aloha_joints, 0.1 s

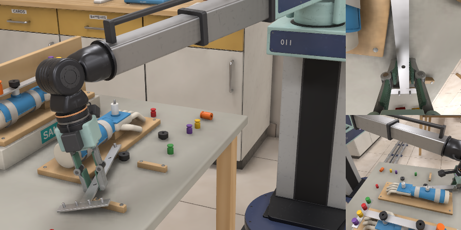R joints 19 85 234 241 10 -92 -36, 916 -261 7, -6 20 -98, -28 94 21, 21. Torso joints 615. Camera 1678 291 516, -84 -41 -37, -43 90 -2
[0.336, 1.484, 0.234, 0.241, 0.175, -1.609, -0.626, 0.22, 0.615]

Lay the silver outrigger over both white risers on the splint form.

[0.335, 1.492, 0.234, 0.240, 0.175, -1.617, -0.623, 0.00, 0.615]
